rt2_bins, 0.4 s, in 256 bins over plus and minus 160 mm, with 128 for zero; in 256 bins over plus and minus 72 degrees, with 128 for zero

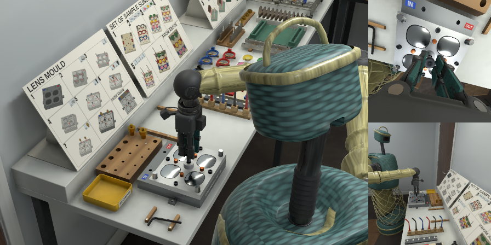R 673 -102 123, 0 0 -100, 61 -79 0, 22. Base. Camera -404 477 1115, 72 -37 -59, -47 -88 -1

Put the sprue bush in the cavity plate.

0 128 128 125 128 128 128 255 128 128 128
